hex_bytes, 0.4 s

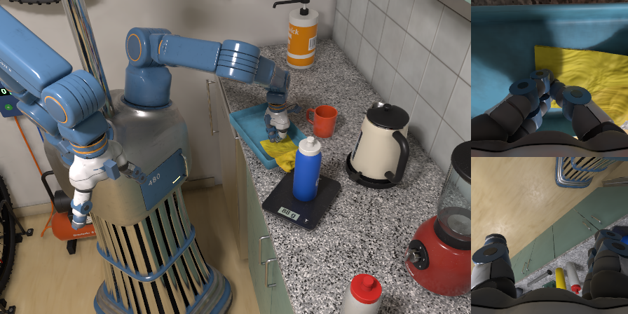R -262 563 536, 0 100 0, 56 0 83, 115, tips 0 -72 116, 15 70 117, -15 70 117. L 116 898 1113, 3 100 -5, 45 -6 -89, 0, tips 0 5 115, 16 -4 117, -16 -4 118. Camera 1826, -2 66 75, 100 3 0

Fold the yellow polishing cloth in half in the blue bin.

8008008008008008000008008008008008008008008008007FD7B67FC800800800FFF800800800800800800800800800
